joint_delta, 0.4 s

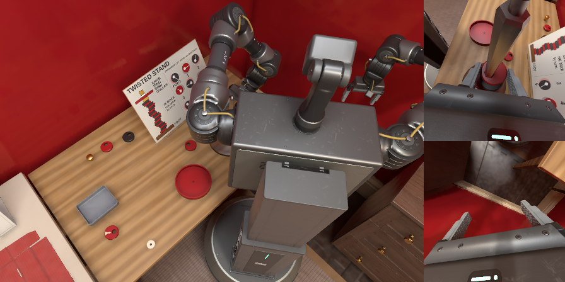R joints 99 44 -113 104 -72 2 150, 505 -329 187, 0 0 -100, 0 100 0, 110. L joints 101 1 -135 105 -73 41 140, 339 216 185, -58 47 -67, 62 78 1, 55. Torso joints 744. Base. Camera -400 162 1210, 50 9 -86, 16 -99 -1

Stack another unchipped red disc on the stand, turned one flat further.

L497504501500503495503521
